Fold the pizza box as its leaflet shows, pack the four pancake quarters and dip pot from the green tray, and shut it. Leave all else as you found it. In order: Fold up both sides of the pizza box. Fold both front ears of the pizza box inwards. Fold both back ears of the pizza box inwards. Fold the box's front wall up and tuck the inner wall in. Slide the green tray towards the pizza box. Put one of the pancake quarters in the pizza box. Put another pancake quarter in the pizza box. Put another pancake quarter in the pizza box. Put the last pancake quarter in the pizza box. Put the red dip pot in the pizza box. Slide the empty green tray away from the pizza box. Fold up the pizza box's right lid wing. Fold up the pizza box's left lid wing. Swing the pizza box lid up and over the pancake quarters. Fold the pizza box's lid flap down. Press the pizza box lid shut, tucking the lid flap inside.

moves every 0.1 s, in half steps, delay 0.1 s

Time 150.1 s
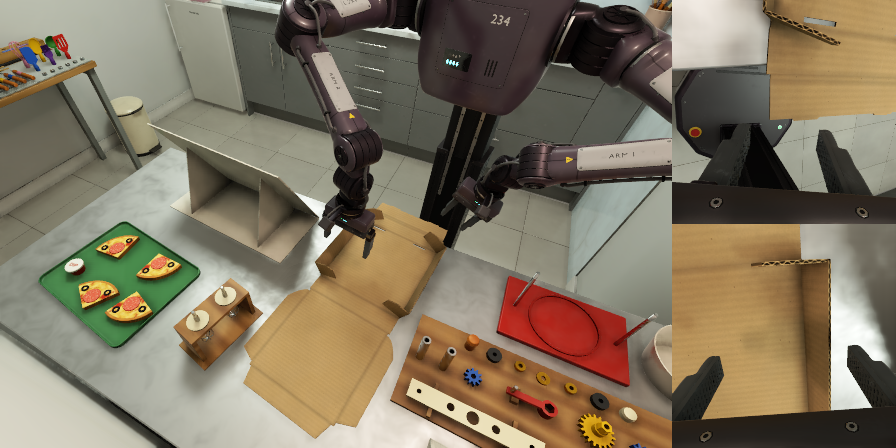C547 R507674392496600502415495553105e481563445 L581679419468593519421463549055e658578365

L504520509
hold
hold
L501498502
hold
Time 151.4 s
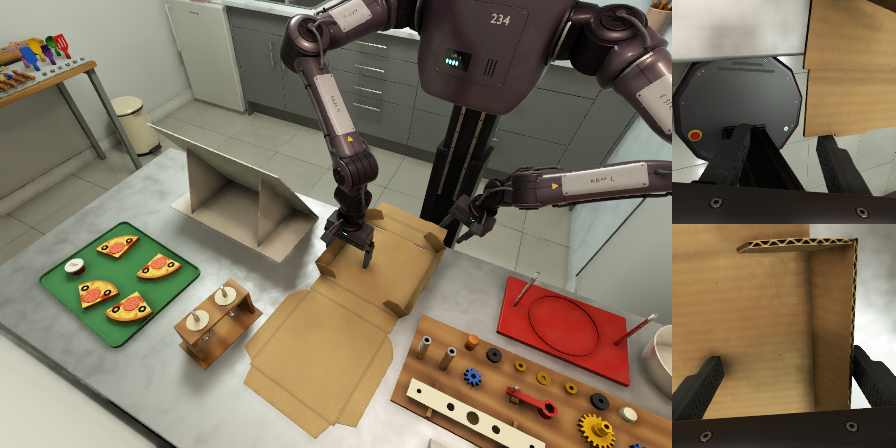C547 R508688394497600501415497553104e482572444 L583694421469593521422462549055e657589367

R503512501504502503494 L494470492
R504512500 L491464491498498501500
R505512502503500505490e518500482 L490462489
R506512504e519502480 L489460486
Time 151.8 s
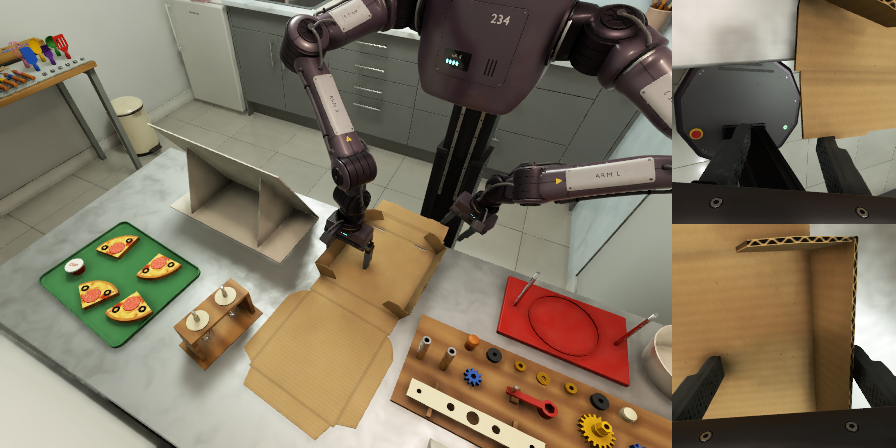C547 R508688393498600501416498554104e482572444 L582689420469593521422463550055e658586367

R501512506504500505495e514510487 L486458480
R501512506 L482456476
R502512508504500505496 L477458471e494472492
R503512505 L475462466
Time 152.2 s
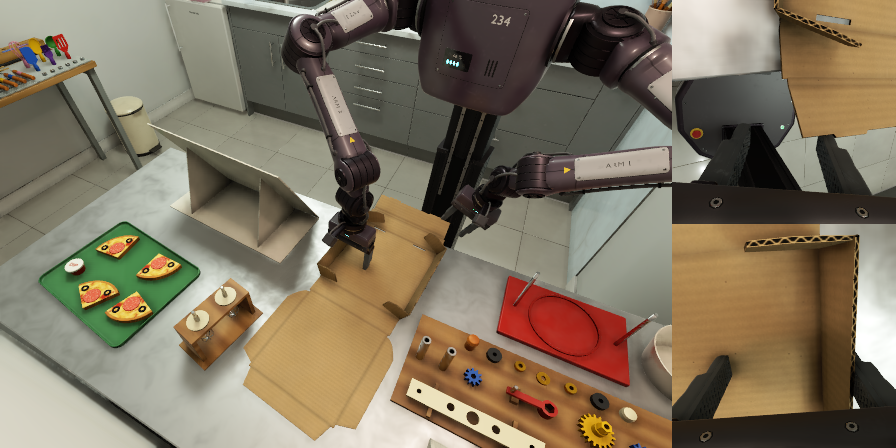C547 R509688392498600500416498554090e483572443 L580680416469593521422463550055e660582366

R502512508504500505496 L470468461
R503512505 L468474457
R502512508504500505495 L469482455
R503512505 L469488455
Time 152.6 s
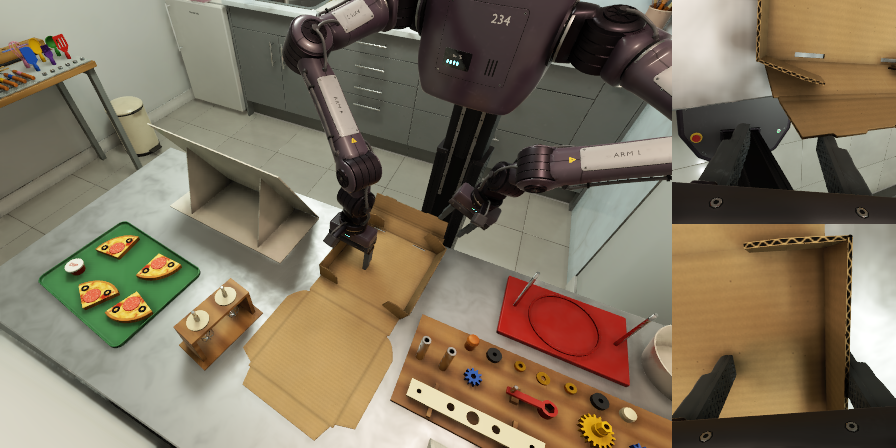C547 R510688392498600501416498554083e484572443 L575673408469593521422462550056e658577365

R502512508 L474488459
L482482471
L484484476
L485498478
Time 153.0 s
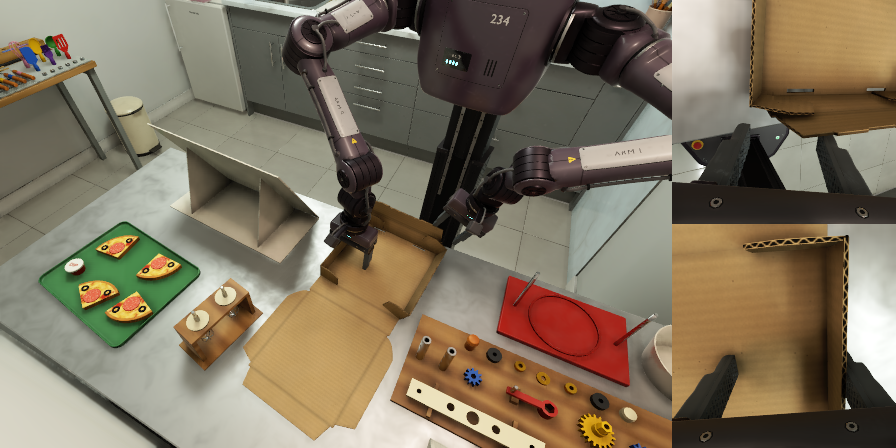C547 R510688391498600501416498554079e484572442 L570670400469593521422463549055e656575363

L484510476
L484516476
L485522478e481502493
L486526480
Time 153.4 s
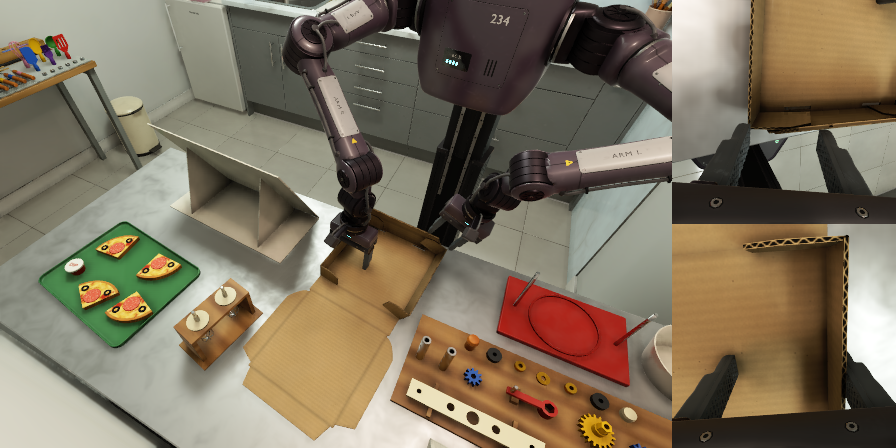C547 R510688391498600500416498554079e484572442 L567671396469593521422462549056e653575363

L481526489
L476520501
L472514511
L468516513
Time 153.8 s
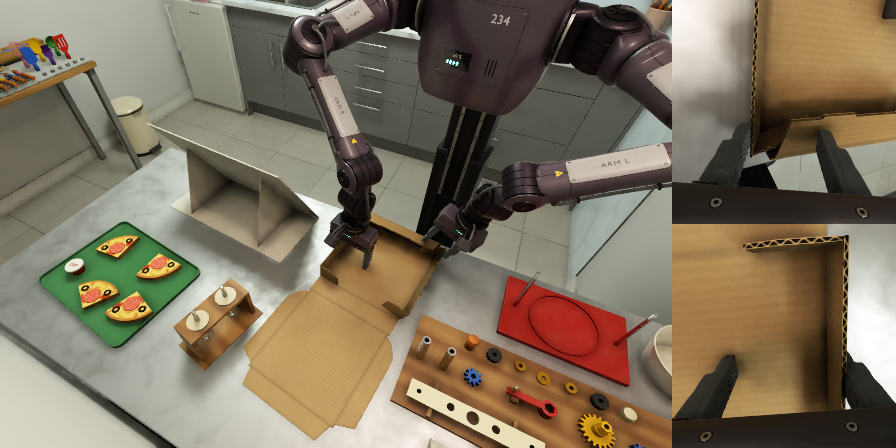C547 R510688391498600500416498554079e484572442 L563676393469593521421463549056e649576362

L471522509495500494500
L479528503488500479500
L488528499478500464500
L491522495470500452500
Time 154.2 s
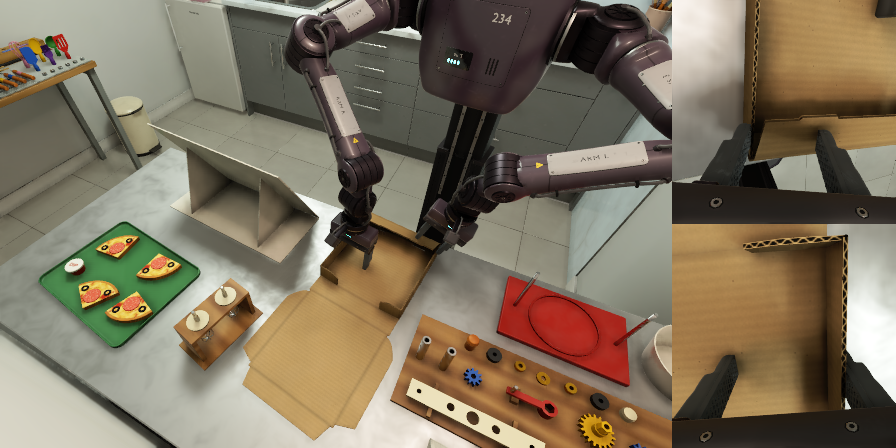C547 R510688391497600500416498554079e484572442 L560675396476596516419471551054e638577360

L493514495471502458500
L494508496484502481500
hold
hold
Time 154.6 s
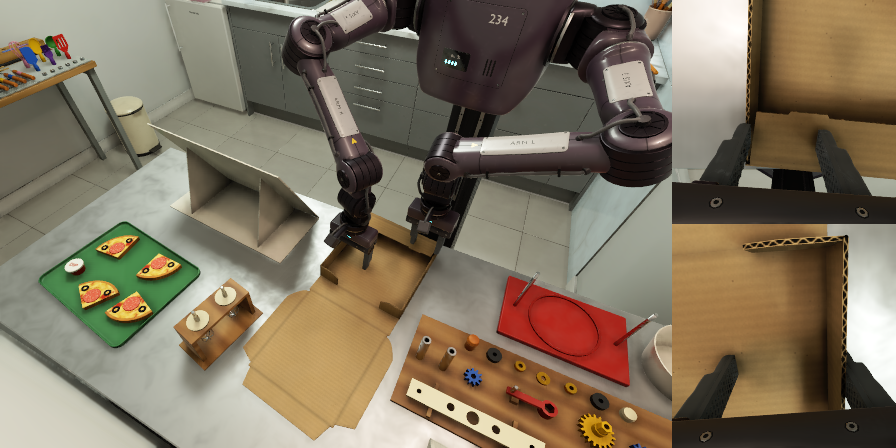C547 R510688391498600501416498554079e484572442 L558677395504600499415504553055e613577361

hold
L505502506491480482500e439486516
L506500513484458466500e388468534
L507500519489432472500e416472529
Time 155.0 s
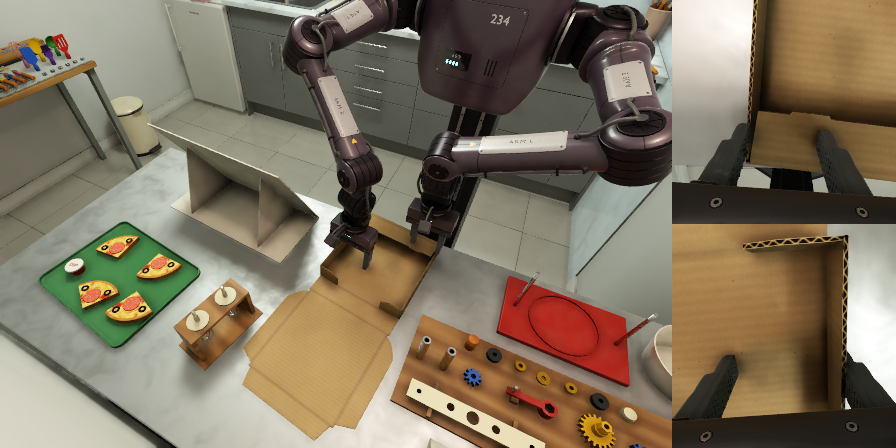C547 R510688391498600501416498554079e484572442 L558677395508600497413508548055e608575362

L505502524495410489495e472482511
L503504525498400501500e507500497
L500506524498398505489e530518488
L496510524494400512500
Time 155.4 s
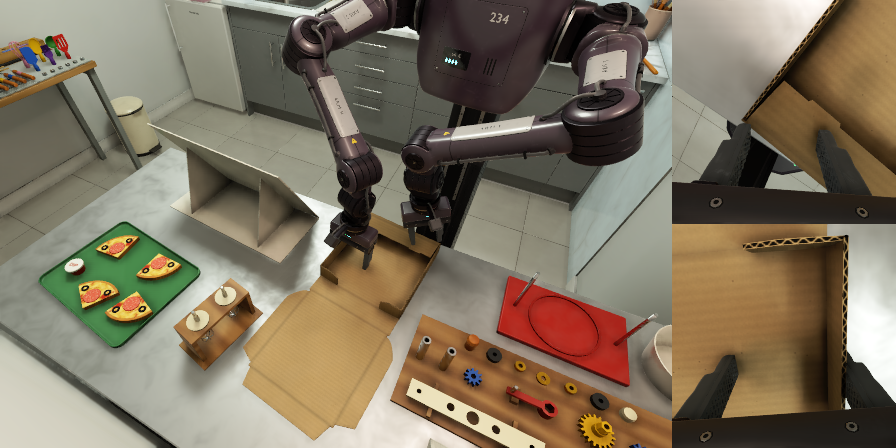C547 R510688391498600500416498554079e484572442 L559676399520598502403520489055e599571365

L496512520491406518485
L494512516486414518500
L495514513485426514494
L495516507490456507500
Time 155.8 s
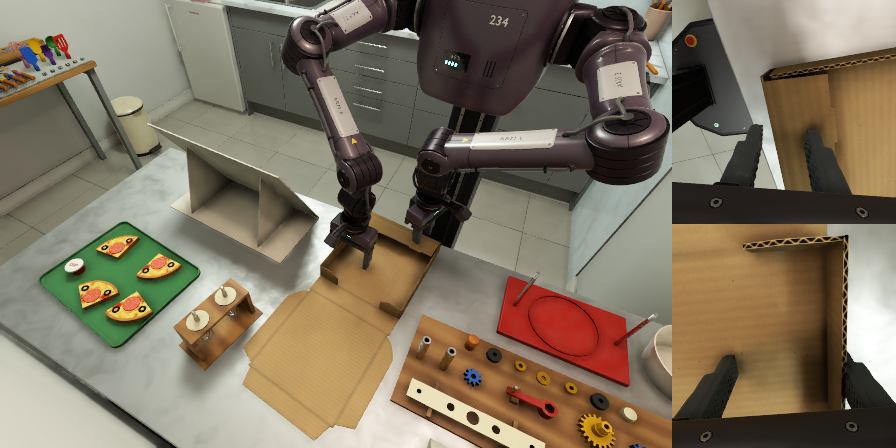C547 R510688391498600500416498554079e484572442 L557677403504600504432506427035e609577363

L497516504
L500518500
L501522502
L501528502
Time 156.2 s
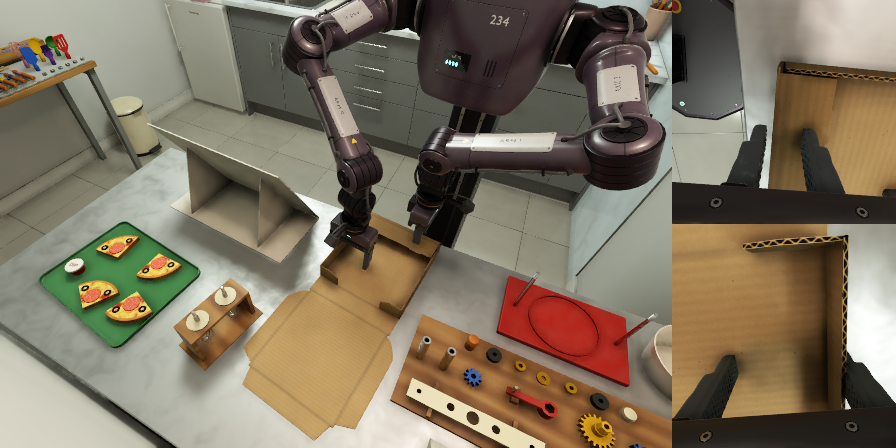C547 R510688391498600500416498554079e484572442 L556679403500600500447500415029e609580363

L504534503502500499493
L506540504e496516506
L507540505502500499486
L508524507
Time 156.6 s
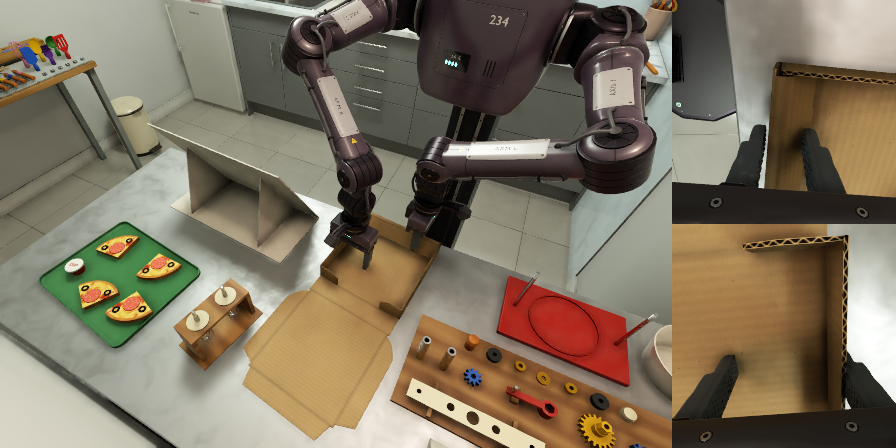C547 R510688391498600501416498554079e484572442 L555684403500600500447500415029e608582364

L509508509
L511500513
L511498514504502498490
L509496514504502498490
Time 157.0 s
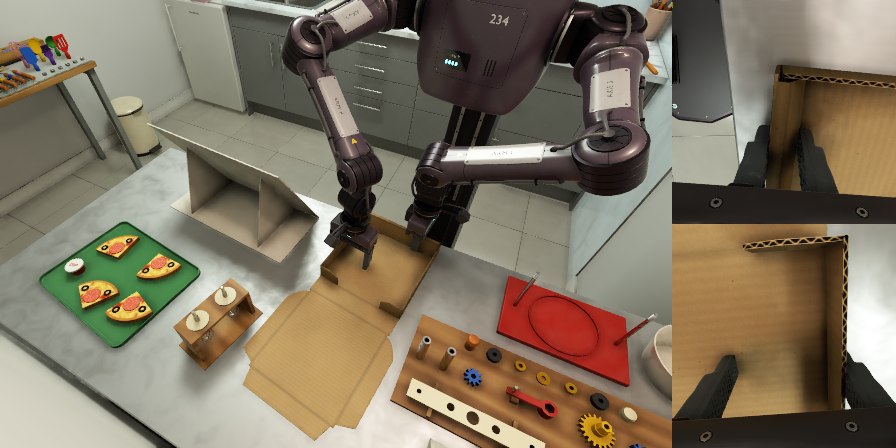C547 R510688392498600501416498554079e484572442 L555687403500600498447498415021e608583364

L508494512505500497491
L507494510505500497492
L506496508504500498493
L504496505504500498495
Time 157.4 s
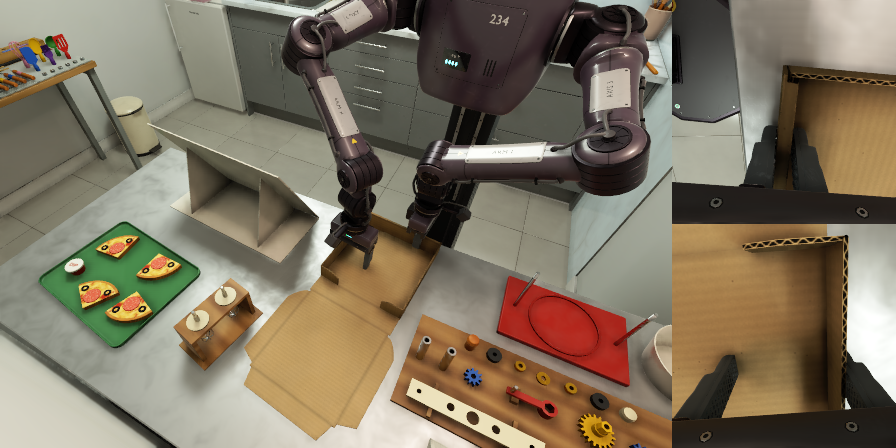C547 R511688392498600501416498554079e484572442 L556686405500600499447499415010e608583364

L504496505502500499495
hold
hold
L504504503502500499505
L503512501
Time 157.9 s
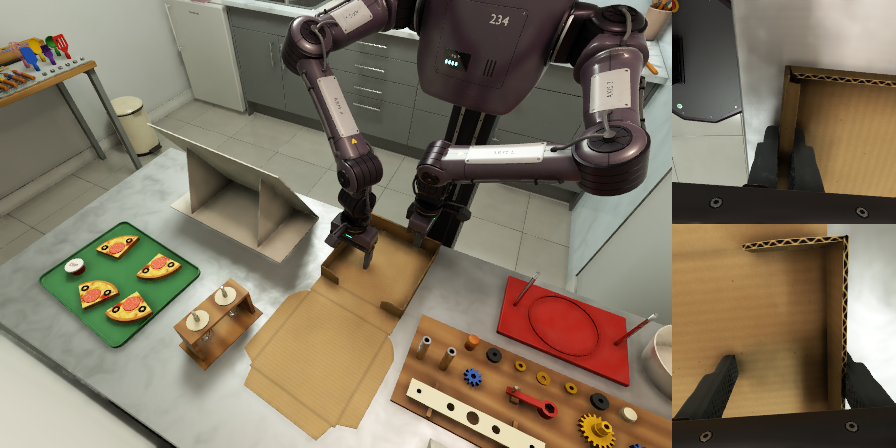C547 R511688392498600501416498554079e484572442 L556686405500600500447500415008e608583364

L503518501
L503522501
L503522501
L503518501500500500512
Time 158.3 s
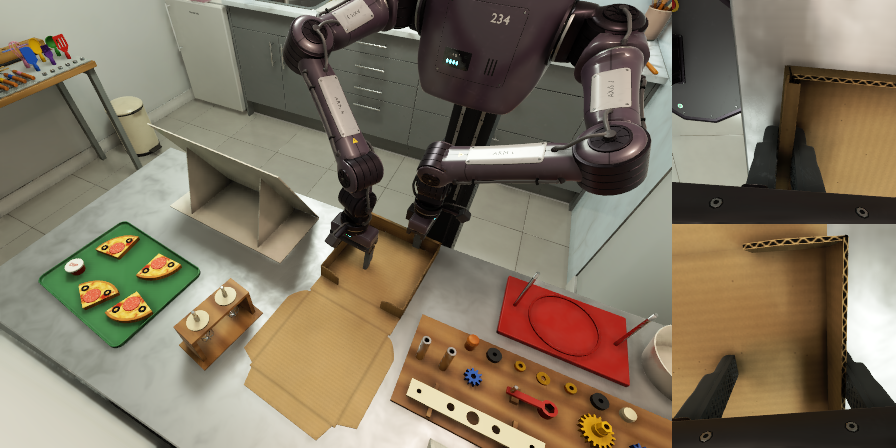C547 R511688392498600500416498554079e484572442 L556687405500600500447500415009e608584364

L503510501
L499498498
hold
L500494500
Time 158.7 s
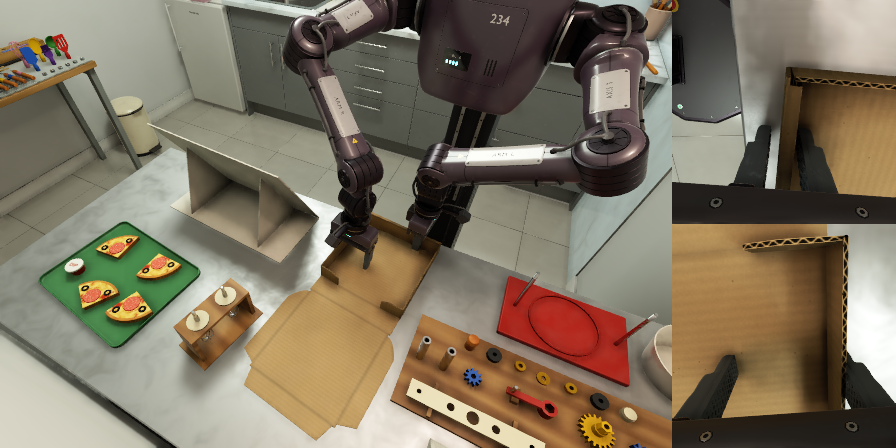C547 R511688392498600501416498554079e484572442 L556688405500600500447500415021e608584364

L501470502
L501444502
L503438501e505466491
L504448503e503468492
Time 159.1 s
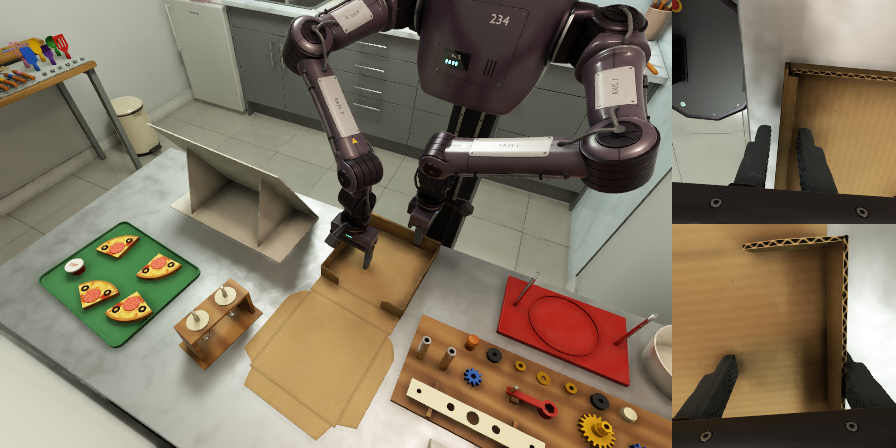C547 R511688392498600501416498554079e484572442 L557680405500600500447500415021e609581363

L508470512
R498512505504500503507 L511492519
R495510507 L509510514
R490508507 L504520505
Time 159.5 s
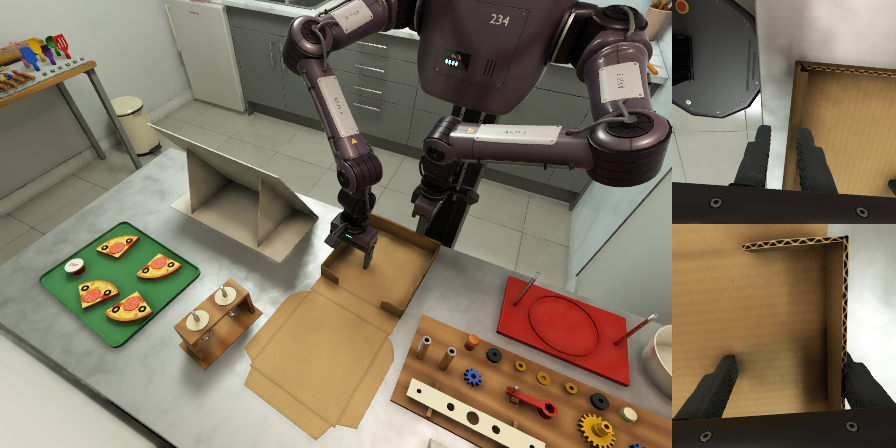C547 R511688392499600501416498553079e484572442 L558675407500600500447500415021e609577362

R490506507503500505500 L501522502
R492504506 L499522503
R497504504 L499528503
R499502503 L500530504
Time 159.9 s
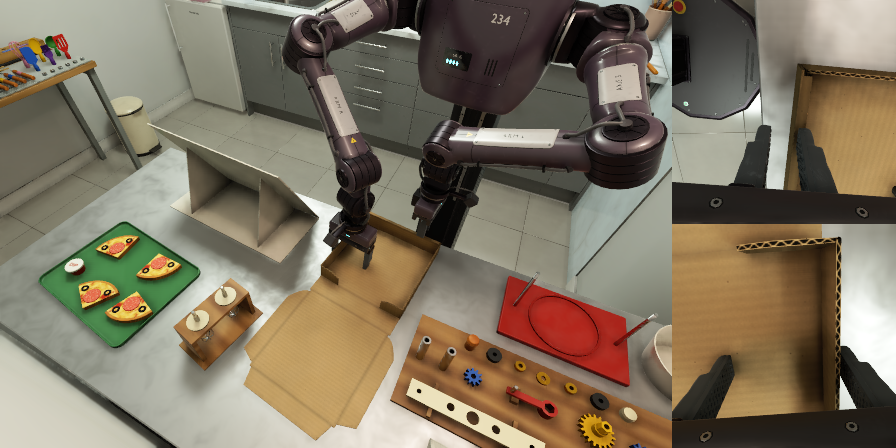C547 R510688392498600501415497553086e484572443 L558677407500600499447499415021e609579363

L500532504
hold
hold
hold
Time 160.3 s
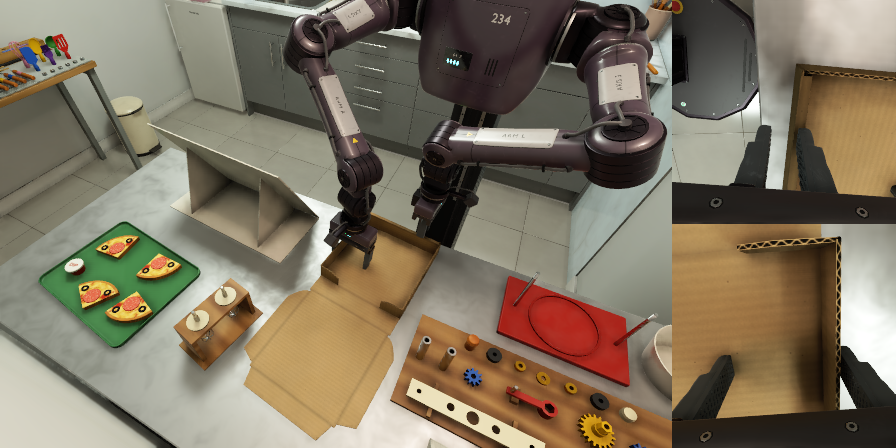C547 R510688392497600501416497553086e484572442 L558677407499600498447498415021e609579363

L501510506
L501490506
R503502510 L500472504
R505502515 L502464504
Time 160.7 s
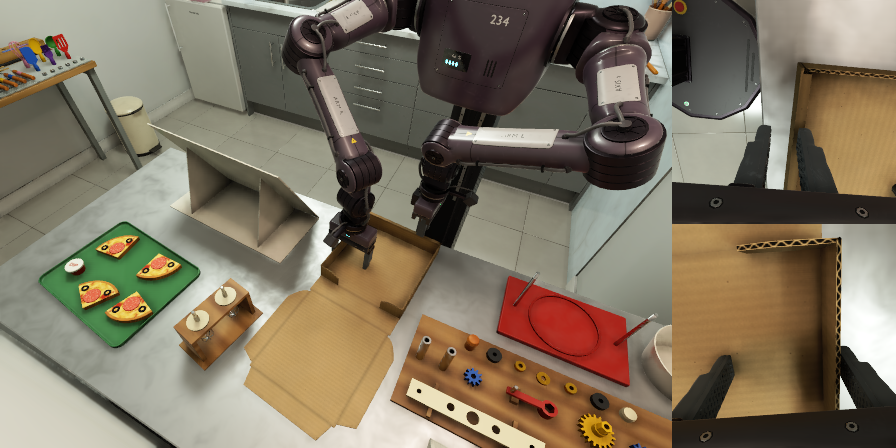C547 R510688392498600501415497553086e484572442 L558675407500600500447500415021e609579363

R508502521 L502476504
R510500520504500503503
R504488513
R501470506501500502504
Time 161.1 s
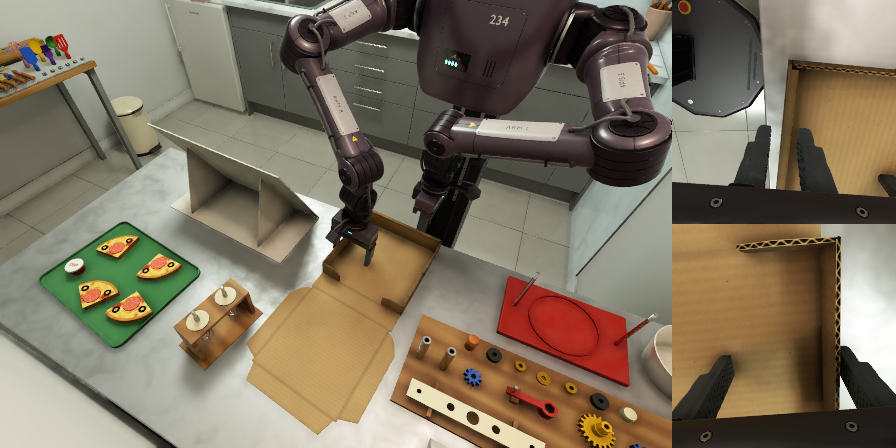C547 R511687395497600502416496554086e483571443 L558671408500600500447500415021e609577362

R499440503
R499424503
R500446504
hold
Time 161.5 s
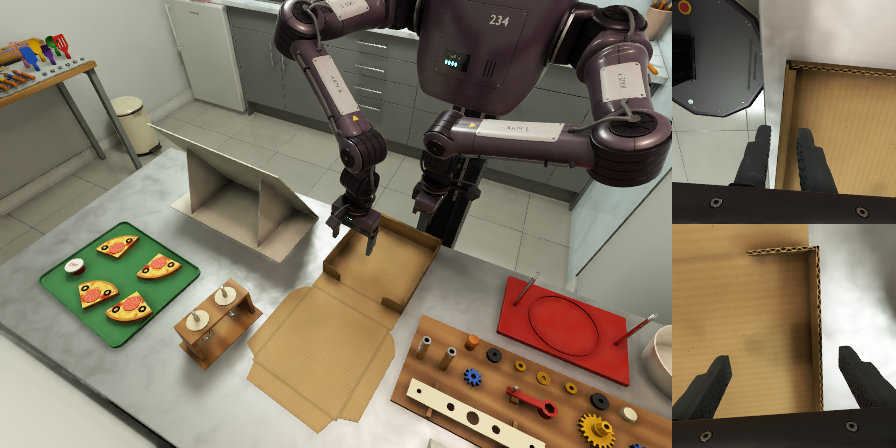C547 R510675395496600502416496554090e481565445 L558671407500600500447500415021e609577362

R501498502
R502500499
hold
hold
